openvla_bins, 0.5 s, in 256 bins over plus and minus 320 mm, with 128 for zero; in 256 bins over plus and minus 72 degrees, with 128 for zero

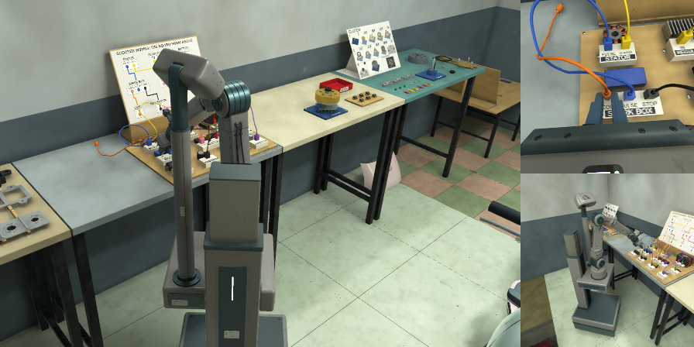R -376 -92 1897, -46 40 79, 74 -31 59, 12. Base. Camera 1808, 4 -86 -50

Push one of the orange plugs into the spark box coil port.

128 131 130 128 128 128 0 128 128 128
